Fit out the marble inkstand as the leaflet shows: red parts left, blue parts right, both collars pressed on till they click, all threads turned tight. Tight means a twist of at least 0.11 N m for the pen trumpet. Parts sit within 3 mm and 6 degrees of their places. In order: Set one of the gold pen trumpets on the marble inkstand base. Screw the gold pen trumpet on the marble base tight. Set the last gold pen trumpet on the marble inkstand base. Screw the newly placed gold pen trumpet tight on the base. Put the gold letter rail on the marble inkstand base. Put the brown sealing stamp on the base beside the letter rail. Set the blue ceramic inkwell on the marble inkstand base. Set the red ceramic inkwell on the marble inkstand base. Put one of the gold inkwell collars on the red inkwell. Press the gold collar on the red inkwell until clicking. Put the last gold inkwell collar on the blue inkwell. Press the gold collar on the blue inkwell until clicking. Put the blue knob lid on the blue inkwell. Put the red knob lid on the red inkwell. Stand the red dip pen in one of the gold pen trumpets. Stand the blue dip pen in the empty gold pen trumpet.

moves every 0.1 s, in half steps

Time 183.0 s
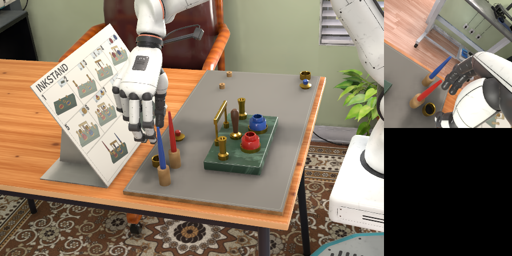C530 R465663539499600500468500405050t521531677i534602678m509602678r486557594l470556584e567575544

R503504501t500503500i500497500m500497500
R503516501i500499500m500498500
R503534501t500507499i499497500m500497499r500500497l500500498
R502560499t500501500i500499500m500499500r500499500l500500501
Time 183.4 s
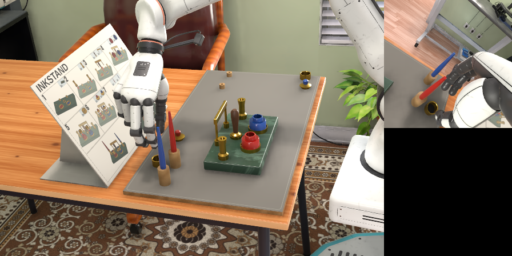C530 R465669539499600500468500405043t522536676i533600678m509600677r486557592l470556583e567576544

R503578501t500504499i500497499m500498499r500500499l501500500
R503572501t500498500i500499500m500500501r500500502l501500501
R503550501
R503532501i500501501
